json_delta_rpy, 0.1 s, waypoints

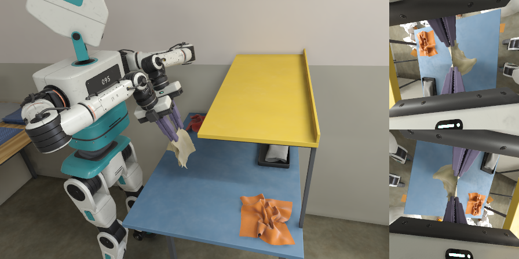R 452 -66 287, 29 23 -93, 92 19 34, 2. L 434 22 287, 36 -8 -93, -92 -19 -34, 2. Base. Camera 887 -814 841, -36 77 -52, 92 37 -9

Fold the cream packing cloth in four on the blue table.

{"right": {"position": {"x": -3.9, "y": 29.7, "z": -6.7}, "rotation": {"roll": -0.5, "pitch": 0.2, "yaw": 0.2}, "grip": 0.00}, "left": {"position": {"x": -3.2, "y": 30.5, "z": -6.1}, "rotation": {"roll": 0.0, "pitch": -0.2, "yaw": 0.8}, "grip": 0.04}}
